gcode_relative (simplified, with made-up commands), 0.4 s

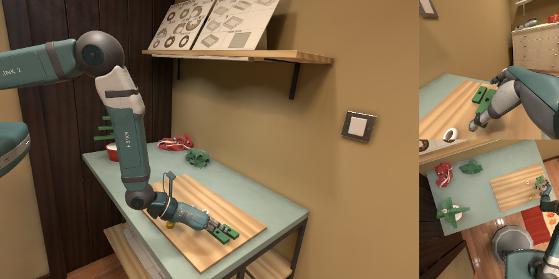R 658 -112 64, 70 39 -60, 49 -87 0, 68, tips 15 -10 124, 15 103 125, 7 43 74. Base. Camera 413 -659 520, 35 88 -30, 93 -35 8

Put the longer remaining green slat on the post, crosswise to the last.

G91 G1 X8.0 Y-3.7 Z-4.8 A0.0 B0.0 C0.0 S68.0
